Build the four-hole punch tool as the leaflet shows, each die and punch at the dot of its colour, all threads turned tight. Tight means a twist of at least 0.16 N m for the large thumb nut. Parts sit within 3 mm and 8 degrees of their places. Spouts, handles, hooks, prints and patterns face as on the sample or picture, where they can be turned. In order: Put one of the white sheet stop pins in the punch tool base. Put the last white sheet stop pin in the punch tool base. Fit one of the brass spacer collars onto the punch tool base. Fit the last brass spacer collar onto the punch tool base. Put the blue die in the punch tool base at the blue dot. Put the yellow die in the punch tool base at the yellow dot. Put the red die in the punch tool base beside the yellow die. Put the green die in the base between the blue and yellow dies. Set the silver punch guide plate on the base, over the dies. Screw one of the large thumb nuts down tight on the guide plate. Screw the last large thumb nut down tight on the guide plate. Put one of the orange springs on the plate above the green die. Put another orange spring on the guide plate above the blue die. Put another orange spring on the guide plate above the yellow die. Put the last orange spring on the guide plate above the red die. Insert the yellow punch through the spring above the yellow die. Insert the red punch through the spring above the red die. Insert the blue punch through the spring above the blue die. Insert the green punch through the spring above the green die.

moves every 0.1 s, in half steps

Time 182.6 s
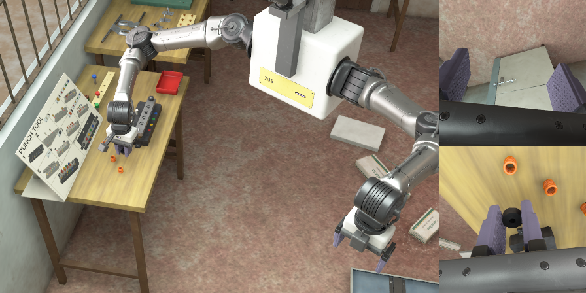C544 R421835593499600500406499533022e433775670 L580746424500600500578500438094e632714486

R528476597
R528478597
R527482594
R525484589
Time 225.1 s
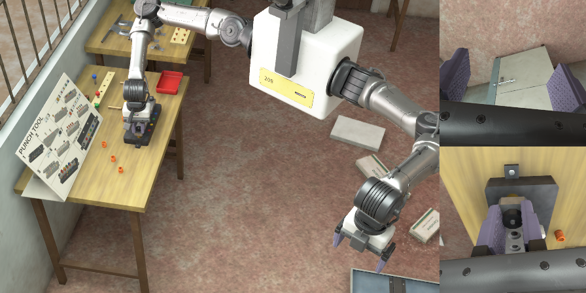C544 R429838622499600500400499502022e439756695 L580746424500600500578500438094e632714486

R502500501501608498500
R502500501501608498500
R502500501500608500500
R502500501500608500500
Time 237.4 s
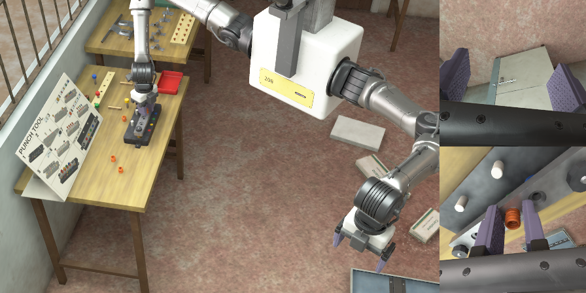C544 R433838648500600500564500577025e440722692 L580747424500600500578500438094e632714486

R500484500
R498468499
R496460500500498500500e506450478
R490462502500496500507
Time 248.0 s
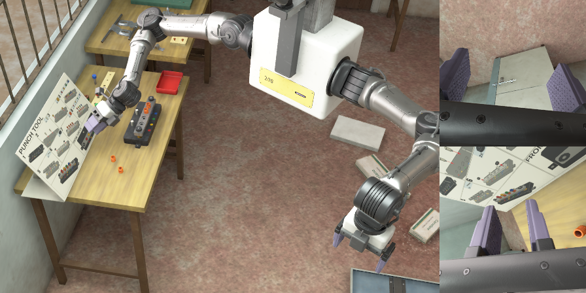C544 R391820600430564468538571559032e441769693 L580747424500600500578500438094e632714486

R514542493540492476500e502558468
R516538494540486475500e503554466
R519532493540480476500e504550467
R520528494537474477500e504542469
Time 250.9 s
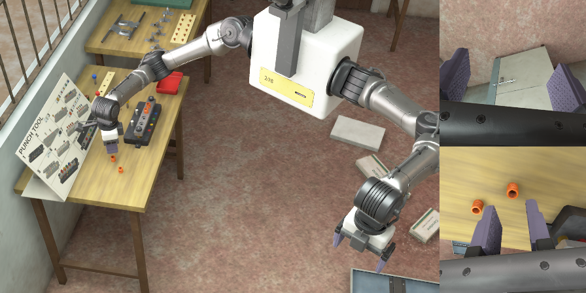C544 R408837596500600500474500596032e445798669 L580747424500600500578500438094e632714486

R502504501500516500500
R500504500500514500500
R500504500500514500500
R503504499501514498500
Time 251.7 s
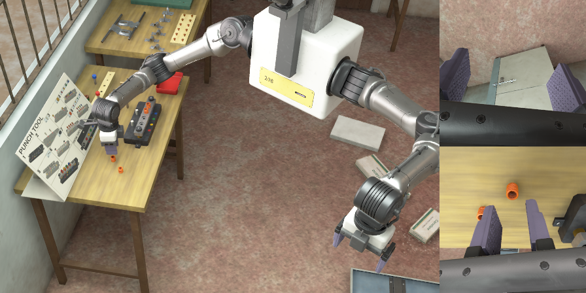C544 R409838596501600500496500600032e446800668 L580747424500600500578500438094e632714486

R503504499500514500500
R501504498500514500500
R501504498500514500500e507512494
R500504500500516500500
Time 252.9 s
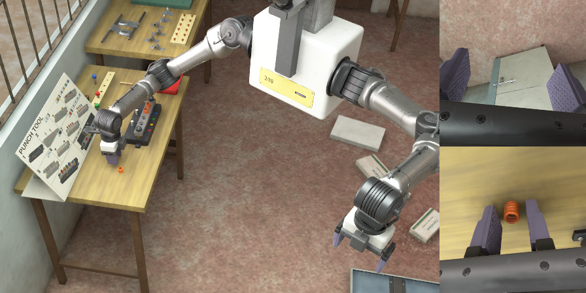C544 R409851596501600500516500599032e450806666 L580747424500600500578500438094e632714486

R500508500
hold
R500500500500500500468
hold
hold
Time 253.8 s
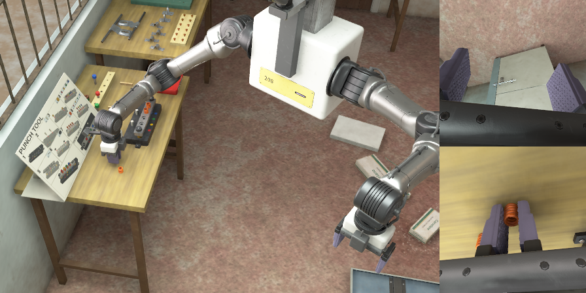C544 R409852596501600500516500599016e451807666 L580747424500600500578500438094e632714486

R500482500
R502464505500504500500
R509454518500514500500
R518450533500522500500e506494536
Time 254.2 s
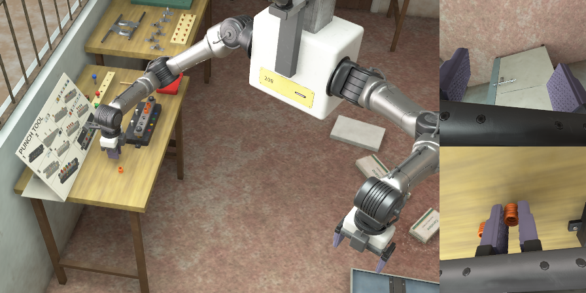C544 R410845597500600500521500598016e450805669 L580746424500600500578500438094e632714486

R525454547500530500500e508486550
R528460553500536500500e501470564
R528464555500538500500e503466565
R528470555501538498500e505462566
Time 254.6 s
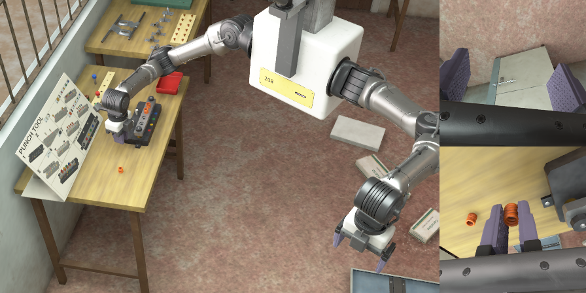C544 R416836608500600499545501590016e451800681 L580747424500600500578500438094e632714486

R530474554501538498500e505456566
R530476554500538500500
R529478555500538500500
R529482555501538498500
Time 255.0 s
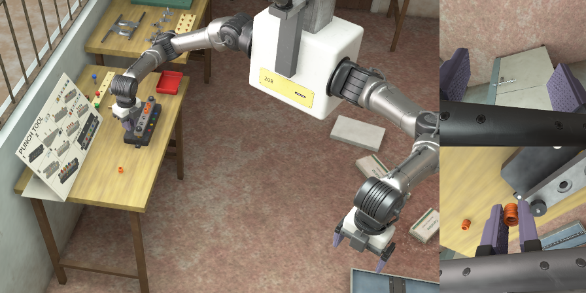C544 R422830620500600499568501573016e454792695 L580747424500600500578500438094e632714486

R529486555501538498500e527472556
R530490554500538500500e530472554
R528494553500536500500
R529500551501536498500
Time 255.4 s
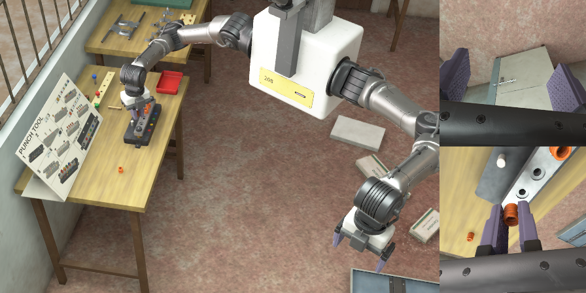C544 R429828632500600499586501551016e462789706 L580747424500600500578500438094e632714486

R525510542500530500500
R516520532502522501500
R508530517
R502534505500504500500
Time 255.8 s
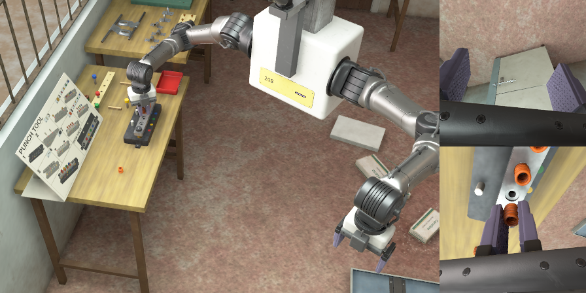C544 R433831639500600500593500536016e471792711 L580747424500600500578500438094e632714486

R500522500
R501508498
hold
hold
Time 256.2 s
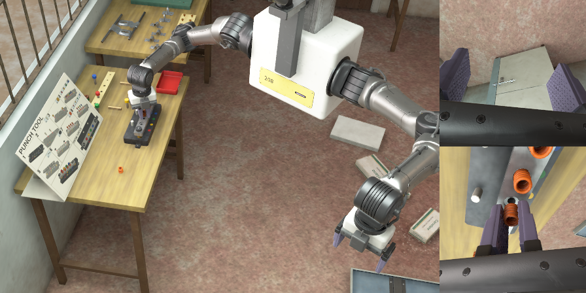C544 R433835639500600500594500535016e471793711 L580747424500600500578500438094e632714486

R500506500
R499512502
R499512502
R500510500
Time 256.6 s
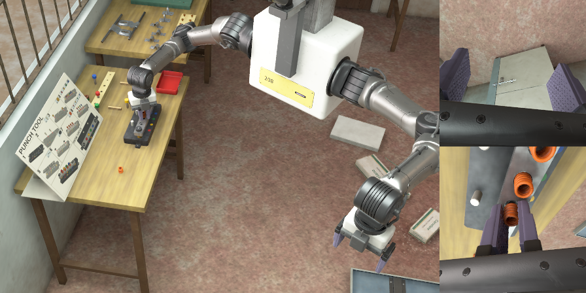C544 R433836639500600499594500535016e472794711 L580747424500600500578500438094e632714486

R500508500
R500508500
R500506500
R498506499
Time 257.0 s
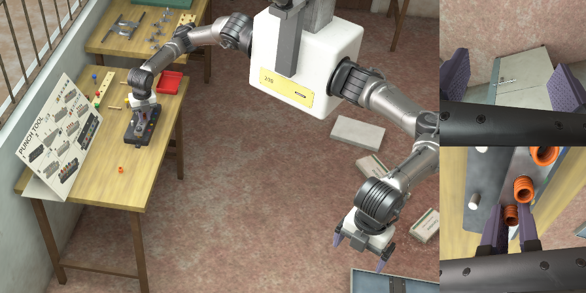C544 R433838639500600499594500535016e472794711 L580747424500600500578500438094e632714486

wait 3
R500502500
R500500500500500500510
R500500500500500500509
hold
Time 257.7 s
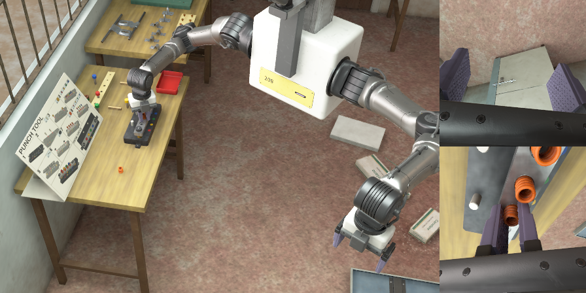C544 R432838639500600499594500535019e472794710 L580747424500600500578500438094e632714486

hold
hold
hold
R500496500
R502480501
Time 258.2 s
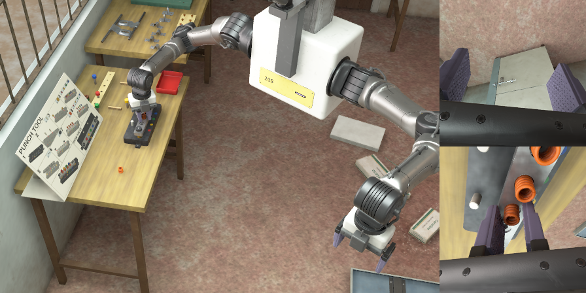C544 R433838639500600499594500535025e472794710 L580747424500600500578500438094e632714486

R501464498
R499460493
R495464482500502500507
R486476454500504500500e449482472
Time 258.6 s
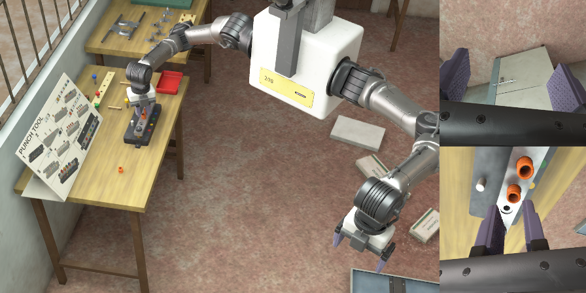C544 R432830636500600499594500534025e469792710 L580747424500600500578500438094e632714486

R478488428501506498500
R471498410500508500500e421486433
R472506403500510500500e428494423
R473512401500510500500e444516410
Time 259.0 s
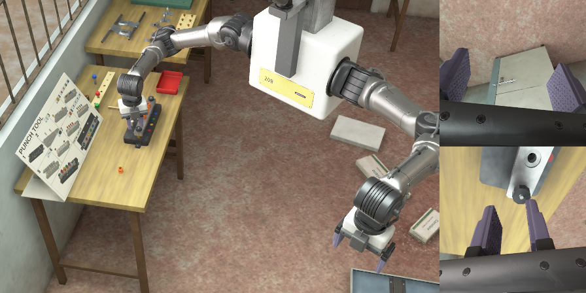C544 R426830617500600500596500528032e453789696 L580747424500600500578500438094e632714486

R470516398500510500500e463540399
R470522394498508499500
R472524394497508501500
R475530402499508502500
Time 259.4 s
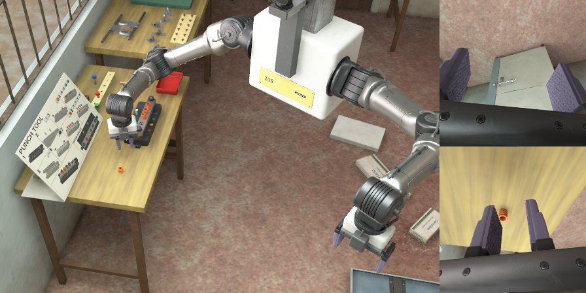C544 R420834597500600500597500523032e447799673 L580747424500600500578500438094e632714486

R477534412500508500500
R481536436500506500500
R490534465
R497524488
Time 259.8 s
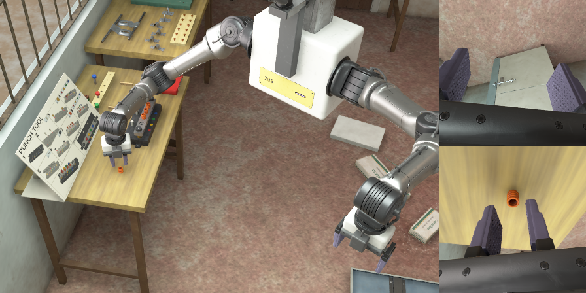C544 R416841583500600500598499519032e447804658 L580746424500600500578500438094e632714486

hold
hold
hold
R500518500
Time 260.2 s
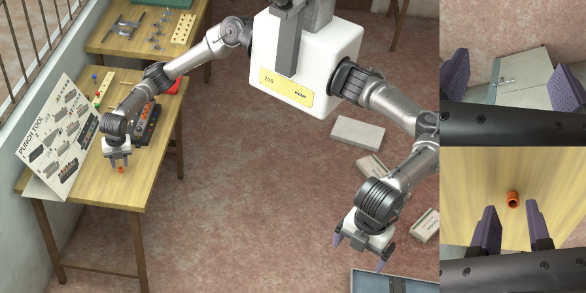C544 R416842582500600500598500519032e447805657 L580747424500600500578500438094e632714486

R500536500499502502500
R500542500
R500538500
R500524500
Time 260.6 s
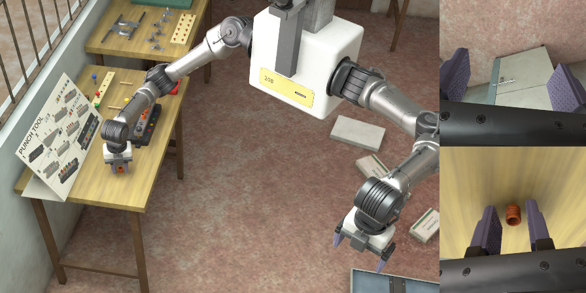C544 R416851582500600500598500518032e449807657 L580747424500600500578500438094e632714486

hold
hold
R500500500500500500468
hold
hold
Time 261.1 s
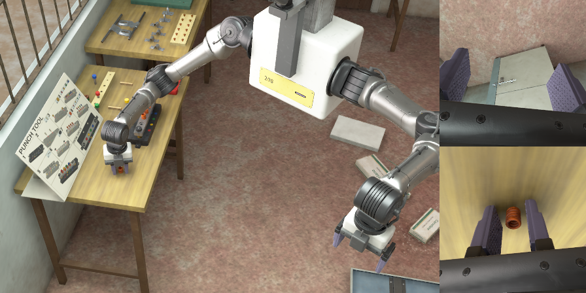C544 R416851582499600500598501518026e449807657 L580747424500600500578500438094e632714486

hold
hold
hold
R500498500
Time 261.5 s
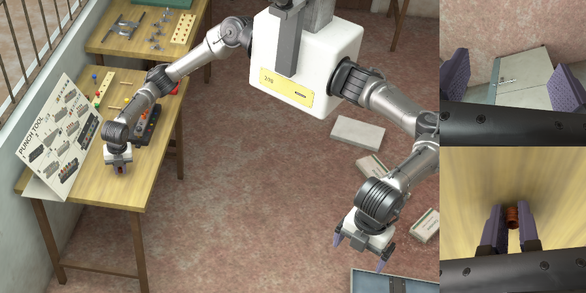C544 R416851582500600500598501518016e449807657 L580747424500600500578500438094e632714486

R502484501
R502468505
R505454522500502500500
R510448544501504498500
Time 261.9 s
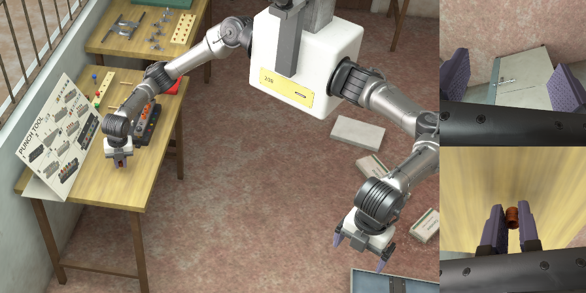C544 R417844585499600500599501517016e448805660 L580746424500600500578500438094e632714486

R517450567501506498500
R523454583500508500500
R527460590500510500500e511468595
R528466592501510498500e515462595
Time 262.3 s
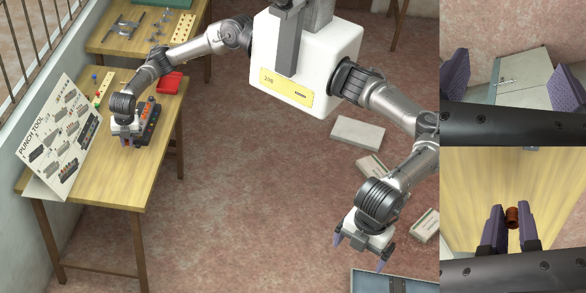C544 R422834603499600500599501510016e449799677 L580747424500600500578500438094e632714486

R526472596501510498500e518450599
R526476596500510500500e522442600
R527484594500508500500e530446593
R526490587501508498500e540460580
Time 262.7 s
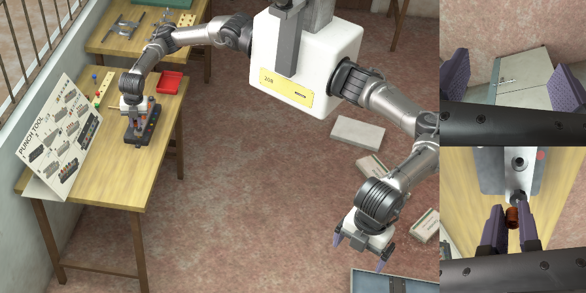C544 R428829623499600499600501504016e454788699 L580747424500600500578500438094e632714486

R520500567501508498500
R514514546
R506524525500502500500
R502530510
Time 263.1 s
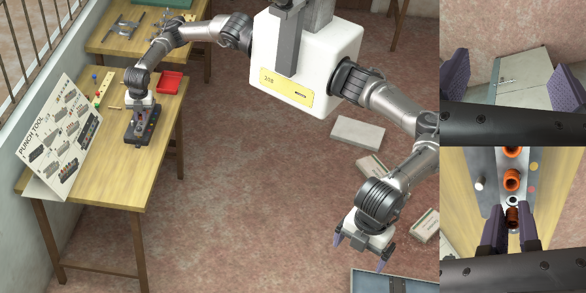C544 R431833632500600500600500501016e462786708 L580747424500600500578500438094e632714486

R500522500
R501508498
hold
hold
R500506500
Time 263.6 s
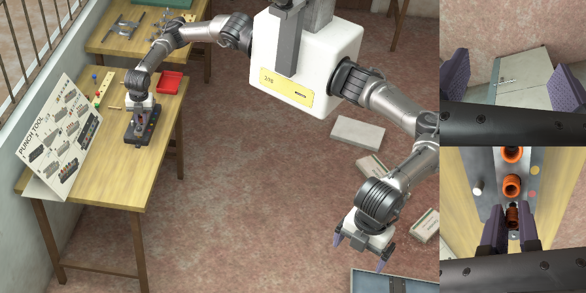C544 R431835632500600500600500501016e462787708 L580747424500600500578500438094e632714486

R500512500
R500512500502500501500
R498508499
R498506499
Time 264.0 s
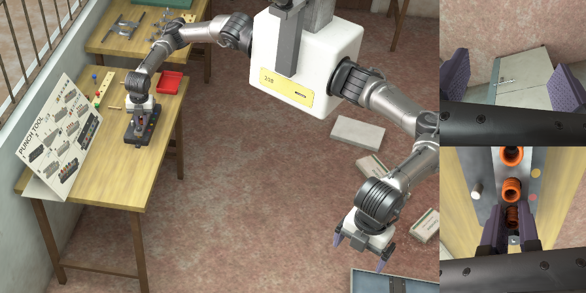C544 R431837632500600500600500501016e462788707 L580747424500600500578500438094e632714486

R500508500
R502508501
R502512501
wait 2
R502504501
R502496501
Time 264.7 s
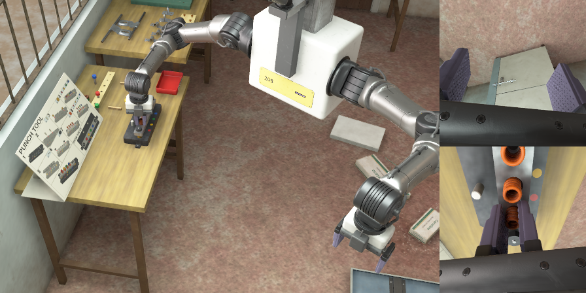C544 R431837632499600500600501501016e462788707 L580747424500600500578500438094e632714486

hold
R500496500
R498500499
R500504500
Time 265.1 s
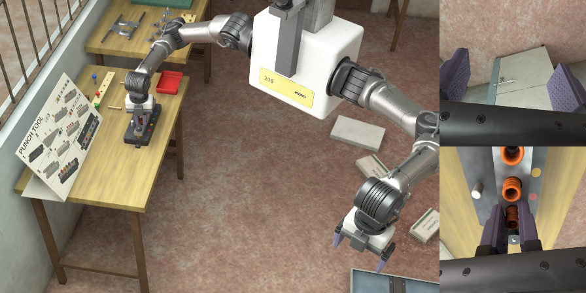C544 R431836632500600500600500501016e462787707 L580747424500600500578500438094e632714486

R500506500
R500508500
R500506500
R500506500
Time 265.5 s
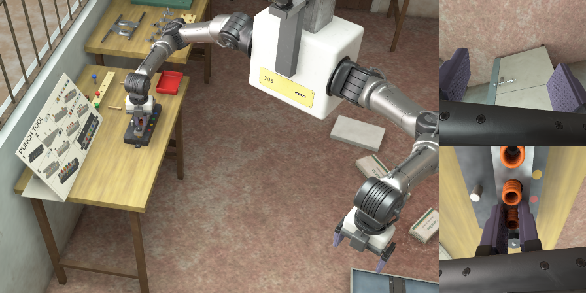C544 R431838632500600500600500501016e462788707 L580747424500600500578500438094e632714486

hold
hold
R500502500
R500500500500500500510
R500500500500500500509
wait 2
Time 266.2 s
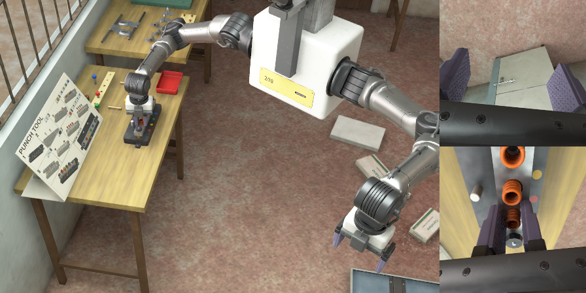C544 R431838632500600500600500501025e462788707 L580747424500600500578500438094e632714486

hold
hold
R500496500
R500482500
R500468500
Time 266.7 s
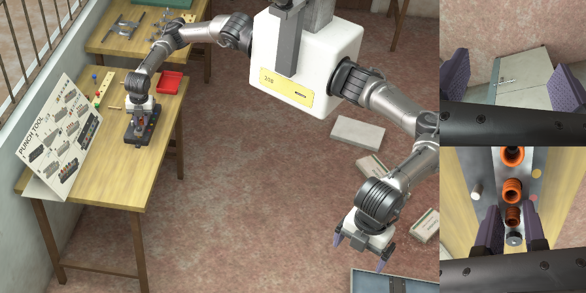C544 R431836632500600500600500501025e462787707 L580747424500600500578500438094e632714486

R497462505
R493462515500500500507
R483468536
R470478561
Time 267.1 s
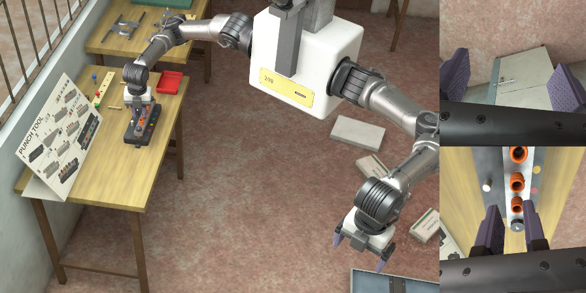C544 R429828636500600500600500501027e463784710 L580746424500600500578500438094e632714486

R460492581
R456500590
R455508594
R454514591
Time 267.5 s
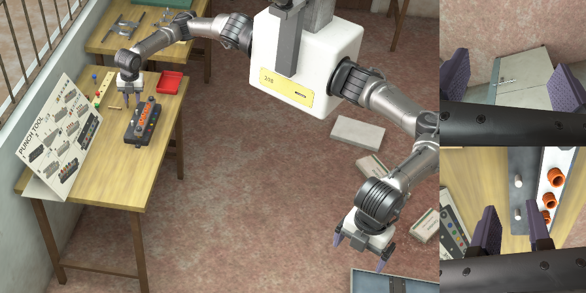C544 R420828654500600500600500501032e472784717 L580747424500600500578500438094e632714486

R457522584
R463528571
R476532546
R489530524
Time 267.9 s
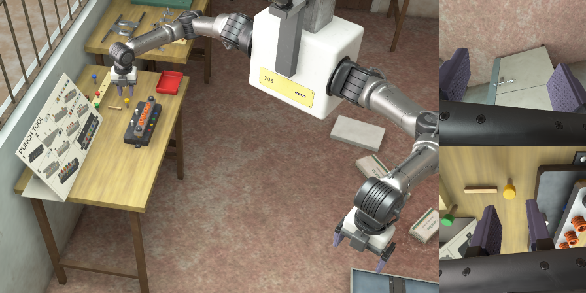C544 R412832669500600500600500501032e477785720 L580747424500600500578500438094e632714486

R497520507
hold
hold
hold
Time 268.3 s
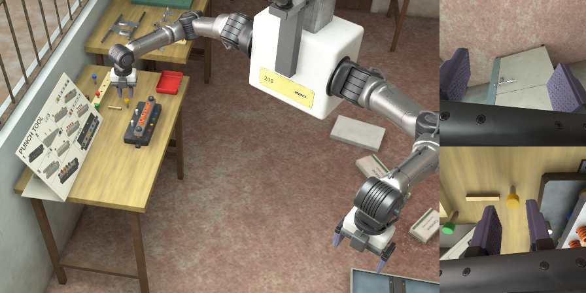C544 R412836670500600500600500501032e477785719 L580747424500600500578500438094e632714486

R500516500
R498532499
R499538497
R501534498
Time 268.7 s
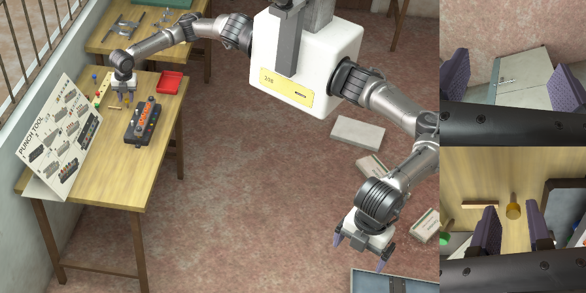C544 R412842670500600500600500501032e477787719 L580747424500600500578500438094e632714486

R500522500
hold
R500500500
R500500500500500500468
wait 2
